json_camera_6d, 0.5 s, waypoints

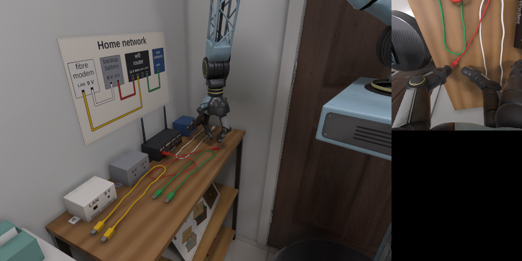R 80 23 933, 3 91 42, -72 -27 64, 19, tips 0 -23 176, 30 122 159, 0 20 178, -30 125 156. Camera 483, -2 -90 -43
{"arm": {"position": [0.080, 0.023, 0.933], "rotation": [-0.695, 0.317, -0.646, -0.719, -0.270, 0.641], "gripper": 0.019, "thumb": [0.000, -0.023, 0.176], "index": [0.030, 0.122, 0.159], "middle": [0.000, 0.020, 0.178], "ring": [-0.030, 0.125, 0.156]}}

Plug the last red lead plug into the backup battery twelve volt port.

{"arm": {"position": [0.079, 0.054, 0.943], "rotation": [-0.901, 0.201, -0.384, -0.433, -0.357, 0.828], "gripper": 0.019, "thumb": [0.000, -0.023, 0.176], "index": [0.030, 0.125, 0.157], "middle": [0.000, 0.020, 0.178], "ring": [-0.030, 0.126, 0.155]}}
